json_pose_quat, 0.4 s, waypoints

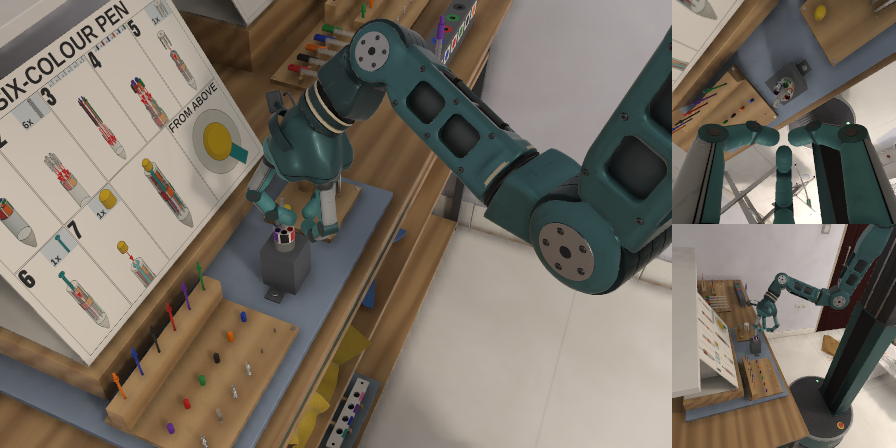R 446 -69 155, 4 13 -99, -90 -43 -10, 12, tips 0 -15 136, 12 7 136, -13 7 136. Base. Camera 146 419 760, 32 -61 -73, -89 -46 0
{"arm": {"position": [0.446, -0.069, 0.155], "rotation": [0.067, -0.845, 0.531, 0.017], "gripper": 0.012, "thumb": [0.000, -0.015, 0.136], "index": [0.012, 0.007, 0.136], "middle": [-0.013, 0.007, 0.136]}, "base": [0.000, 0.000, 0.000]}

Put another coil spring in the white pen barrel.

{"arm": {"position": [0.445, 0.021, 0.090], "rotation": [0.027, -0.939, 0.344, 0.007]}}
